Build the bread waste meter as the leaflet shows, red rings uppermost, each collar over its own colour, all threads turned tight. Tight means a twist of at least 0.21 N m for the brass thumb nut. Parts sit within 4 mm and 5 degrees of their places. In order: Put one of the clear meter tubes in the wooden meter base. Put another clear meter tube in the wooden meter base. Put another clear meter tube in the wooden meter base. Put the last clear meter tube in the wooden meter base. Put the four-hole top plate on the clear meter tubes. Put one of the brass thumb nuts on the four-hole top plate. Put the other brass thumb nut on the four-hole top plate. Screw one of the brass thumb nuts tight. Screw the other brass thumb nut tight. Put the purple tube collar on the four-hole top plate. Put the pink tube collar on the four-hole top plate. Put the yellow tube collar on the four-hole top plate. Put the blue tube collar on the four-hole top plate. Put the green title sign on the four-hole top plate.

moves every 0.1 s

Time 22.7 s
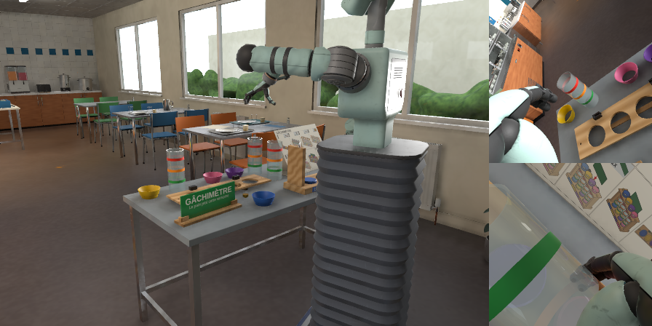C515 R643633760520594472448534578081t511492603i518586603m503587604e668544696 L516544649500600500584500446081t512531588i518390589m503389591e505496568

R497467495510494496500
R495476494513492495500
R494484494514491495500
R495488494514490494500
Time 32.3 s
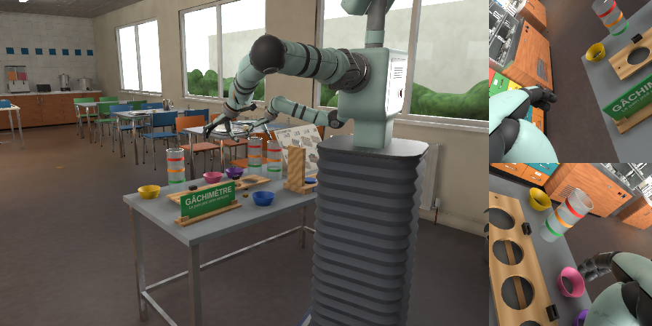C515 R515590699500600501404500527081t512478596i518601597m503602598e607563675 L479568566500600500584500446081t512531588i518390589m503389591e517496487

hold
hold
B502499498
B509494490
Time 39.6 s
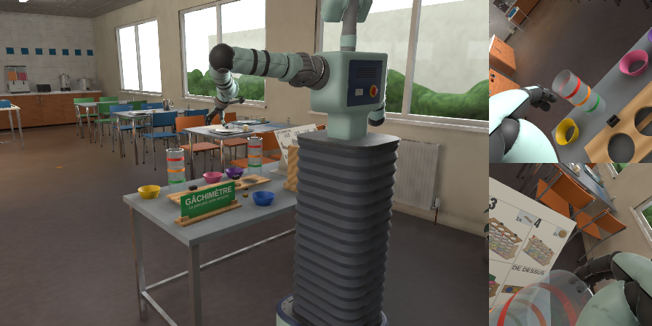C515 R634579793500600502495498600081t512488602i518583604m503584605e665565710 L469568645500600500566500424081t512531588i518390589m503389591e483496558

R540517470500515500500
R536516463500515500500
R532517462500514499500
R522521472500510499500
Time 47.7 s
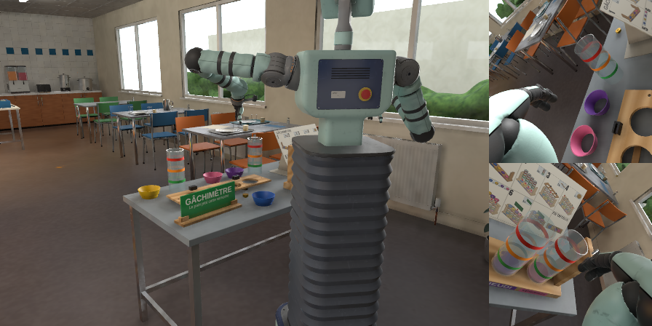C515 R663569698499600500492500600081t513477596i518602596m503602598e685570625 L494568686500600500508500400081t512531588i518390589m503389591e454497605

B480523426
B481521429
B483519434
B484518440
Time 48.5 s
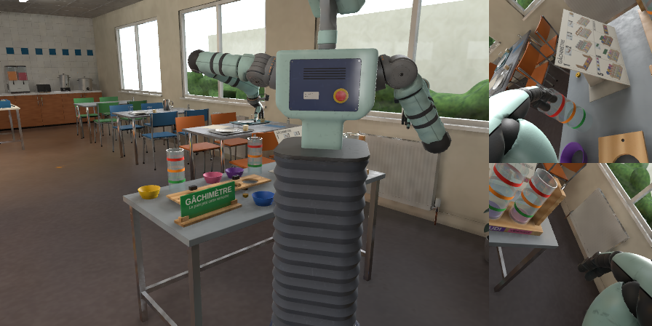C515 R680569653499600500527500596081t513477596i518602596m503602598e675570575 L516568699500600500474500403081t512531588i518390589m503389591e452497638

B495505481
B497503491
hold
hold
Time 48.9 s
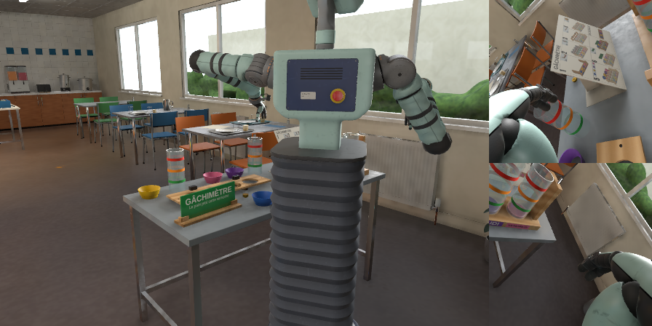C515 R681569650499600500529500596081t513477596i518602596m503602598e672570570 L518568700500600500471500404081t512531588i518390589m503389591e452497641

hold
hold
hold
L497499499500499500500t500500501i500501501m500501501
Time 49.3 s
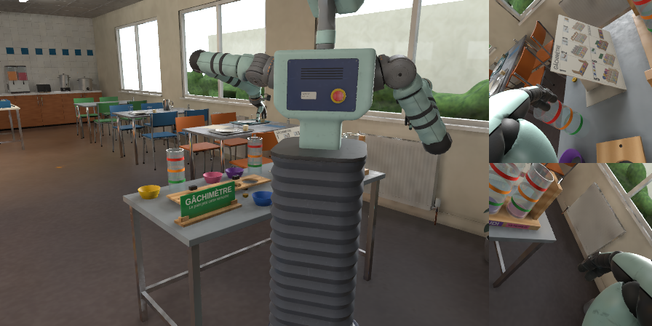C515 R681569650499600500529500596081t513477596i518602596m503602598e672570570 L518568700500600500472500404081t512531588i518390589m503389591e452497641

L482502500500496500500t500496505i500505504m500505504
L466506502500492500500i500505504m500505504
L456509503500489500500t500496504i500505504m500505504
L451510504500487500500i500505504m500505504
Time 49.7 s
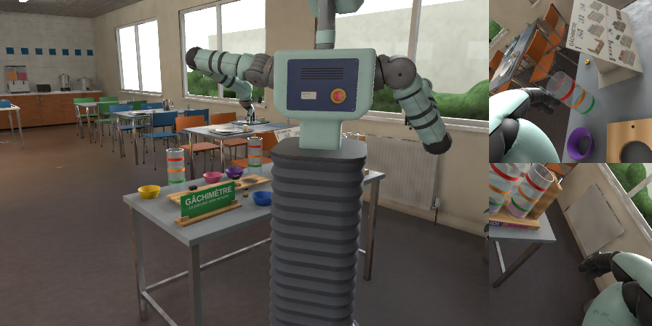C515 R681569650499600500529500596081t513477596i518602596m503602598e673570570 L505571701500600500482500402081t512527593i518395593m503394595e449494635

L450510504501487500500t500498501i500504503m500504503
L450510504501487500500t500498501
L450509504500487501500t500497502
L450509505500487501500t500498501i500502501m500501501
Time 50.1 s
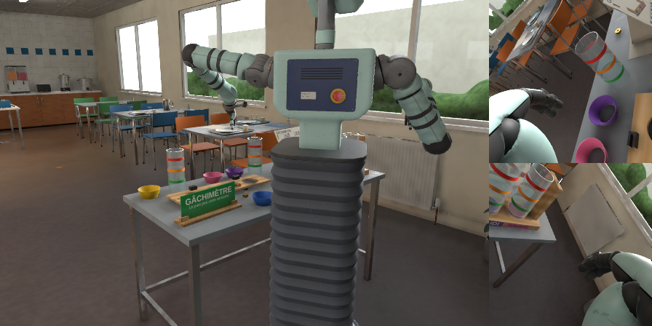C515 R681569650499600500529500596081t513477596i518602596m503602598e673570570 L483576703500600500502500400081t512525595i518398596m503398598e447491629

L451510505500487500500t500492505i500508504m500505502
L451510504500487500500t500499500i500501500m500501500
L450509504500487501500t501493504i500504502m500503501
L450509504500487501500t500502498i500496498m500498499
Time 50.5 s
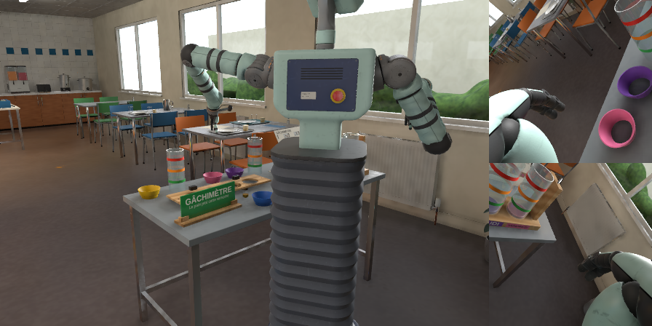C515 R681569650499600500529500596081t513477596i518602596m503602598e673570570 L460582705501600499522499403081t513520598i518402598m503400599e446491627

L451509504501487501500
L451510504501487501500t500504498
L451510505500488500500
L451509505500488501500m500499500
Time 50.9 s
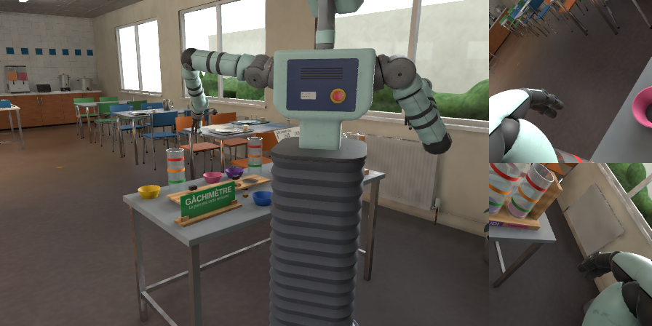C515 R681569650499600500529500596081t513477596i518602596m503602598e673570570 L435587707501600499543499410081t513523596i518399597m503399598e446495629

L451509505501487501500
L451509505501487501500e504518514
L451509504500487501500
L454510505500488501500
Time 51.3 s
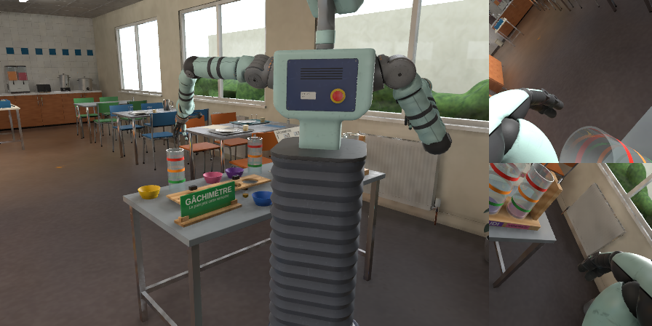C515 R681569650499600500529500596081t513477596i518602596m503602598e672570570 L413592708501600500560499420081t513523596i518399597m503398598e448503634

L467516504500491501500
L482521501501495501500
L493514500501498501500
hold
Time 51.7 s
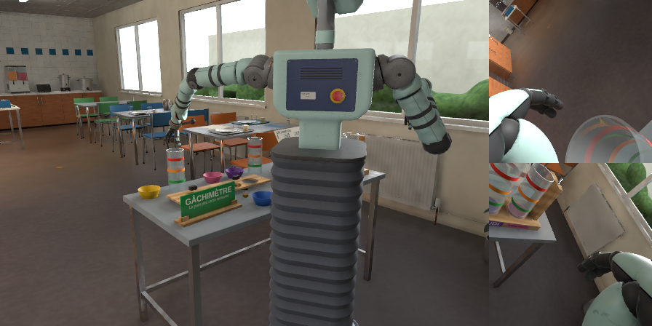C515 R681569650499600500529500596081t513477596i518602596m503602598e673570570 L405600709500600500565500424081t513523596i518399597m503398598e450514638

hold
L501498499
hold
hold
hold
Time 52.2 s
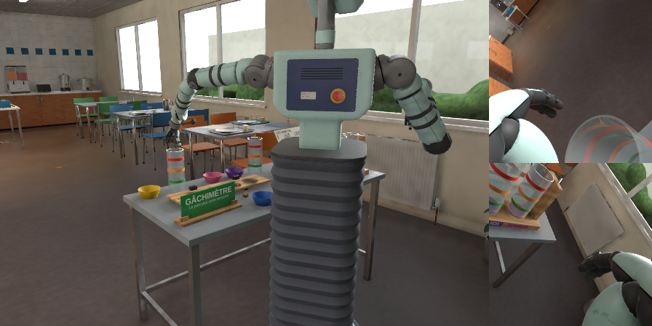C515 R681569650499600500529500596081t513477596i518602596m503602598e673570570 L405600709500600500565500424081t513523596i518399597m503398598e450514638

hold
L501497499
L501497500
hold
hold
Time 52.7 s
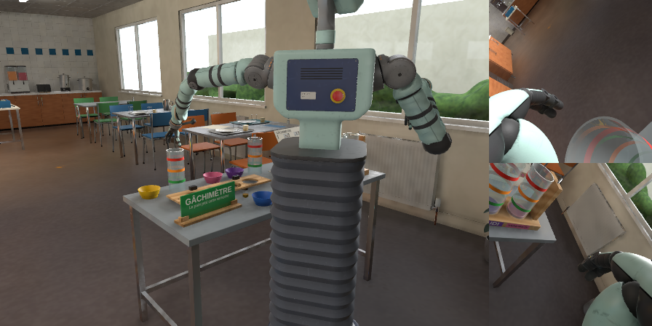C515 R681569650499600500529500596081t513477596i518602596m503602598e673570570 L405599710500600500565500424081t513523596i518399597m503398598e450515638

hold
L502507497
L503516497
L502519498
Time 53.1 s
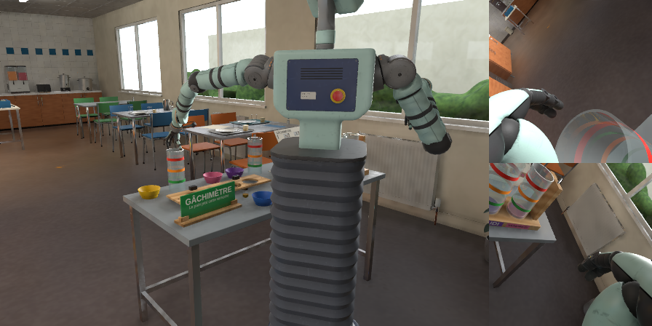C515 R681569650499600500529500596081t513477596i518602596m503602598e673570570 L406604709500600500565500424081t513523596i518399597m503398598e451518639

L501517499500500500500
L500510499
hold
L501498498
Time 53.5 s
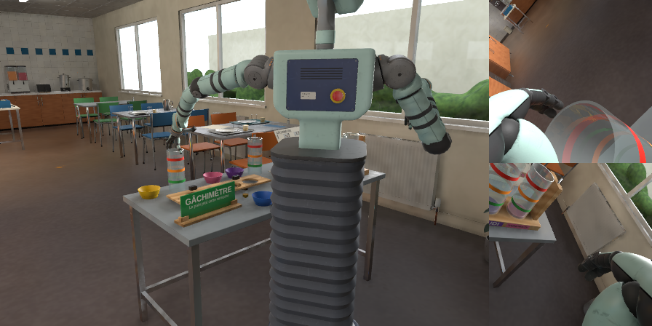C515 R681569650499600500529500596081t513477596i518602596m503602598e673570570 L406609709500600500565500424081t513523596i518399597m503398598e453524640

hold
hold
Lt502501501i501505504m500505505
Lt503496504i501510505m500511504
Lt504488506i500513505m500514503
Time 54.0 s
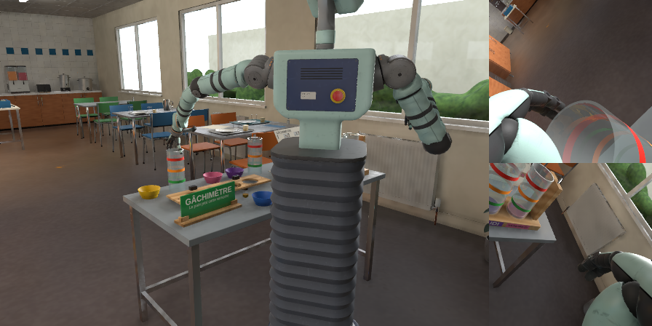C515 R681569650499600500529500596081t513477596i518602596m503602598e673570570 L406609709500600500565500424081t514523597i518401599m503400600e453523640

Lt499485505i500514504m500514502
Lt498485504i499514503m500512502
Lt496490502i500513502m500510502
Lt499494501i499514502m500510502
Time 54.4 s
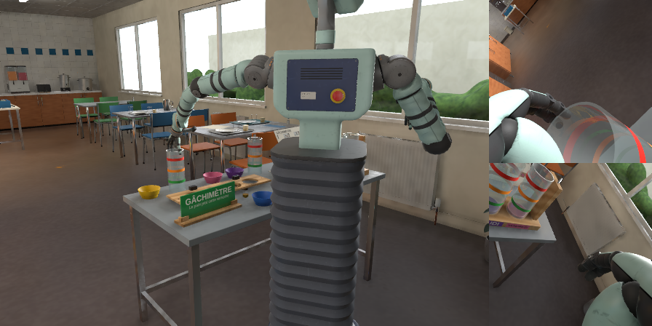C515 R681569650499600500529500596081t513477596i518602596m503602598e673570570 L406609709500600500565500424081t514512602i518414603m503414603e453523640

Li499514502m500511502
Lt498490503i499514502m500512501
Lt497488503i499514501m500512500
Lt495486503
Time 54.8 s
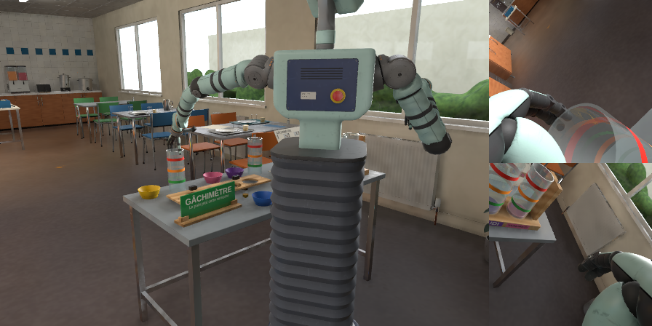C515 R681569650499600500529500596081t513477596i518602596m503602598e673570570 L406609709500600501565501424081t513514601i518417604m503417605e453523640

Lt495484503i500512501
L502495499t498485503
L503479499
L506461500499501500500t500487503m500513500
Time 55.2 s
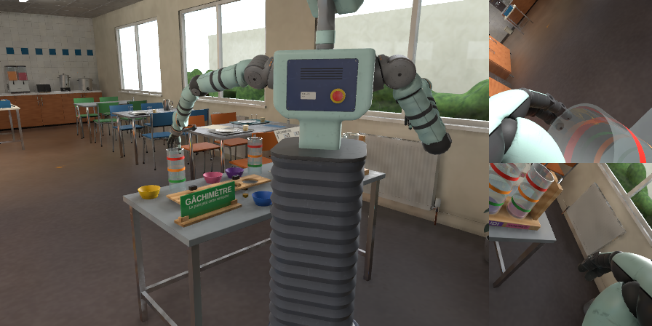C515 R681569650499600500529500596081t513477596i518602596m503602598e673570570 L406606709500600500565500424081t512512602i519416603m503416604e451519639

L517453501499503500500
L530456502500505499500
L542469505500506499500t500486503
L550482507500507500500
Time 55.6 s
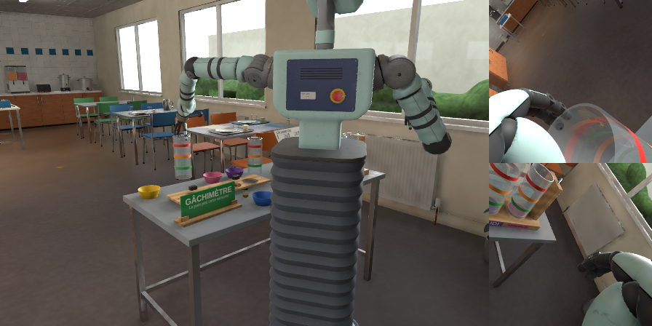C515 R681569650499600500529500596081t513477596i518602596m503602598e673570570 L415591711500600500561500421081t512513602i519416603m502416604e448502635

L552491508500508500500
L553496509500509499500
L554497509500509499500e504498507
L554497508500508500500e505499508
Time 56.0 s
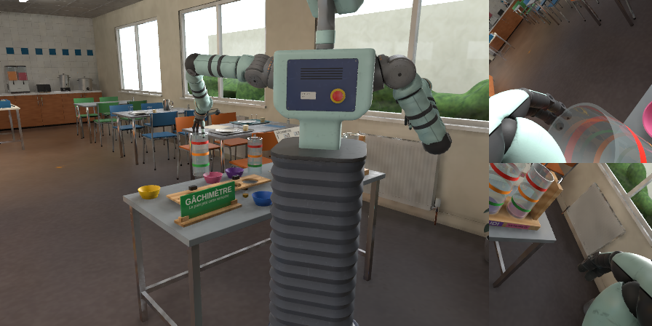C515 R681569650499600500529500596081t513477596i518602596m503602598e673570570 L441588716500600500549500413081t514513602i519415603m502416604e449500636

L554497508500508500500e506504511
L553497508500509499500e507505512
L553497508500509499500
L552498508500508500500
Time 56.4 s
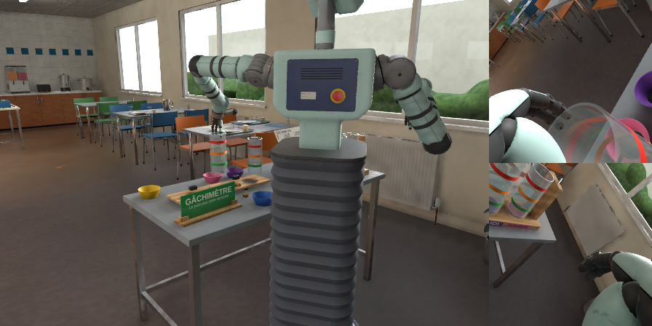C515 R681569650499600500529500596081t513477596i518602596m503602598e673570570 L465588721500600500537500407081t514513602i519415603m502416605e452502642

L552498508500508500500
L553497508500508499500
L553497508500508499500
L553497508501509500500
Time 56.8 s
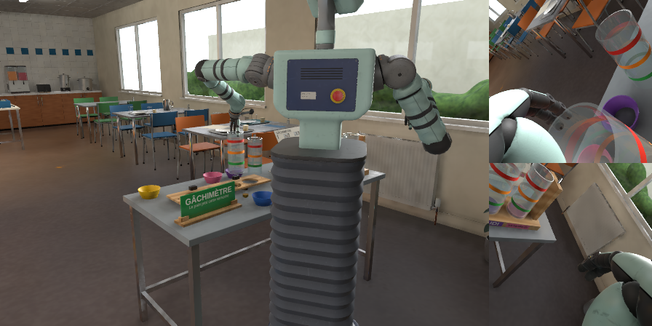C515 R681569650499600500529500596081t513477596i518602596m503602598e673570570 L488588726500600499526499403081t514513602i519415603m502416605e458507649

L552498508501509500500e520510520
L552498508500508499500e523509521
L552497508500508499500e525509521
L552498508500508500500e528511521
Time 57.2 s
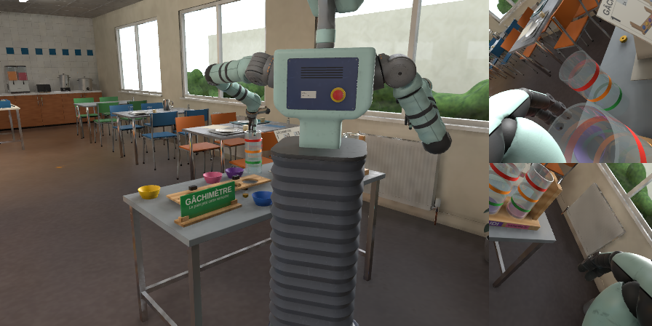C515 R681569650499600500529500596081t513477596i518602596m503602598e672569570 L511588730501600500513500401081t514513602i519415603m502416605e467511659

L552498508501508500500e528511519
L552497508501508500500e532510519
L552498507500509500500e533511517
L552496508501509499500e535507516
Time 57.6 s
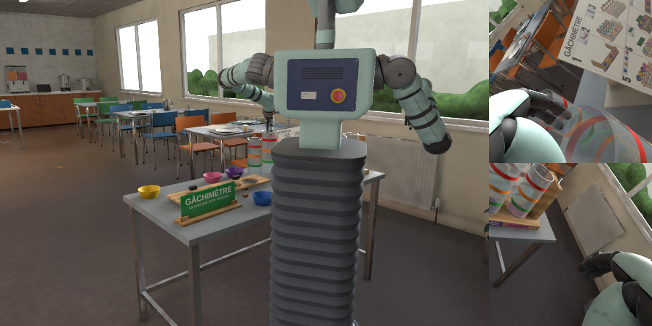C515 R681569650499600500529500596081t513477596i518602596m503602598e672569570 L535588735500600500500500400081t514513602i519415603m502416605e481516667

L552498508501508500500
L552497508500508500500
L552497508501508499500
L551497508501508499500
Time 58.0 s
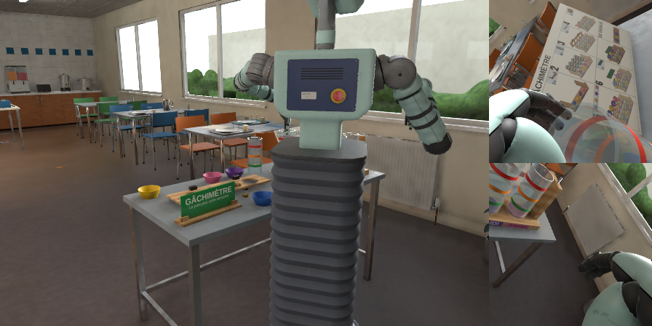C515 R681569650499600500529500596081t513477596i518602596m503602598e673570570 L558588740500600500487500401081t514513602i519415603m502416605e499519673

L551498508501508500500
L551498507501509500500
L551497502501510500500
L547497493501510500500
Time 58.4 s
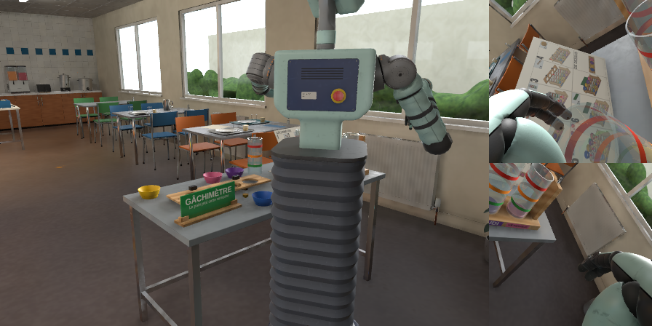C515 R681569650499600500529500596081t513477596i518602596m503602598e673570570 L581588743500600500473499404081t514513602i519415603m502416605e521523674

L528498475501511499500e507498500
L508498457501512499500
L491497449500510499500
L483500451500508500500
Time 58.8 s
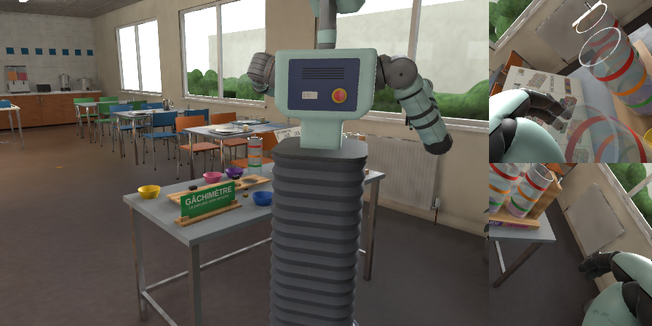C515 R682569650499600500529500596081t513477596i518602596m503602598e672570570 L590588731500600501459501409081t514513602i519415603m502416605e514521675

L486510464499506500500
L491517479499504500500
L496512490
L499504496499500500500
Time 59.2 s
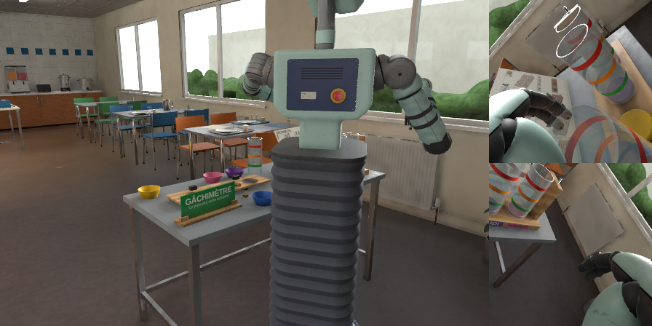C515 R681569650499600500529500596081t513477596i518602596m503602598e672570570 L585593717500600501452501412081t514513602i519415603m502416605e507524674

hold
hold
hold
hold
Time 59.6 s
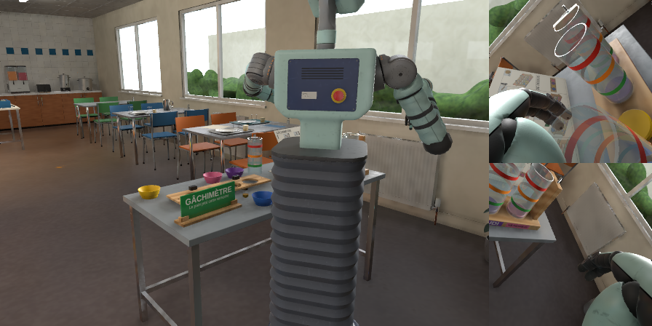C515 R681569650499600500529500596081t513477596i518602596m503602598e672570570 L585593717500600500453501412081t514513602i519415603m502416605e507524673

L498498499
L497498499
hold
hold
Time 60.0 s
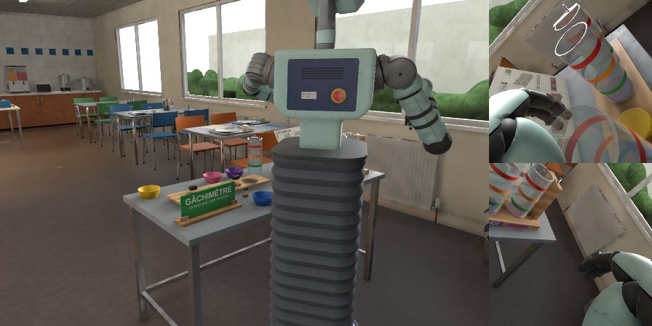C515 R681569650499600500529500596081t513477596i518602596m503602598e672570570 L585593717500600500453501412081t514513602i519415603m502416605e506524673

L498499499
L496501500
L494503501
L495502500
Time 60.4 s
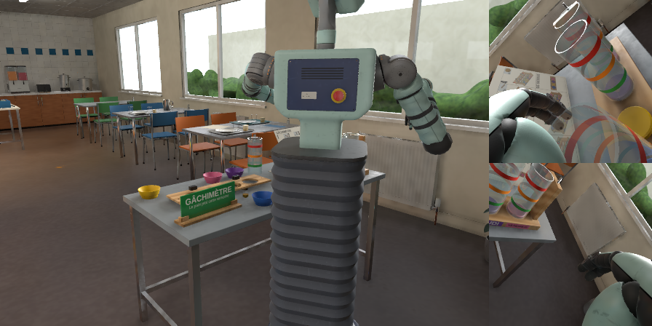C515 R681569650499600500529500596081t513477596i518602596m503602598e672570570 L583595717500600500453500412081t514513602i519415603m502416605e506525673

hold
hold
hold
hold
